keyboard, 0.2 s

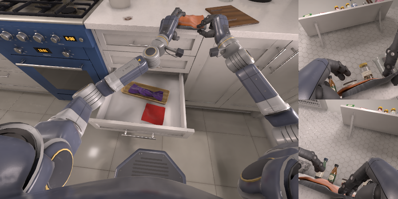R 236 257 560, -43 40 81, 4 -88 46, 3, tips 14 32 125, 24 48 125, 6 53 127, -10 40 66, -21 39 59. L 146 269 585, 58 37 73, -4 91 -42, 79, tips 15 0 124, 24 -94 126, 7 -94 125, -10 -41 66, -22 -39 59. Base. Head 6 57. Camera 703, 0 84 54, 100 0 0

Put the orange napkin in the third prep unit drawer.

R> s1 x3 thumb 2 13 -6 index -3 -5 -3 middle -1 -7 -4 ring 0 0 -1 little 0 0 -2
